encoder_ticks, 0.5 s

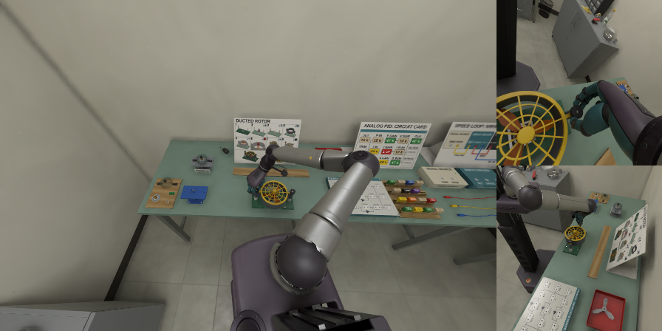R joints 52 83 64 95 136 -64 81, 445 20 115, 0 0 -100, -51 86 0, 22, tips 15 26 124, 24 64 125, 6 64 125, -10 40 65, -21 39 58. Torso joints 839. Base. Head -10 52. Camera 17 140 898, 61 -11 -79, -17 -99 0
2637,2994,2781,3127,3600,1319,2968,22,15,26,124,24,64,125,6,64,125,-10,40,65,-21,39,58,839,0,0,2048,1935,2639

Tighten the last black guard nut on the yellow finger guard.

2680,2976,2767,3177,3611,1433,3084,6,19,49,118,23,54,122,5,53,120,-10,40,59,-21,40,54,839,0,0,2048,1937,2638
